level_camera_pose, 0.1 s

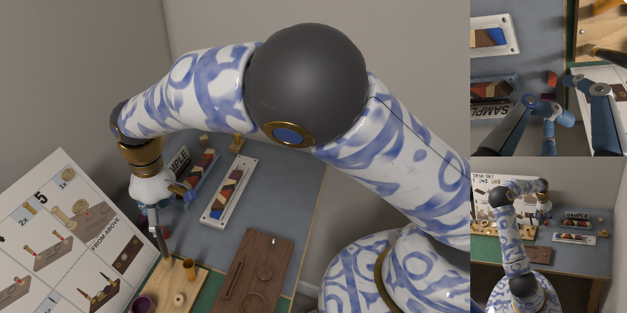R -168 537 400, 0 100 1, -84 0 -54, 49, tips 0 28 102, 30 17 147, -30 17 146. Base. Camera 606, -1 67 74, 100 2 0
R458634350500600501416500446049t500500500i500500500m500500500 B500500500

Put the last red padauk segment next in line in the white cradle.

R458637350500600501417500445049i501501499
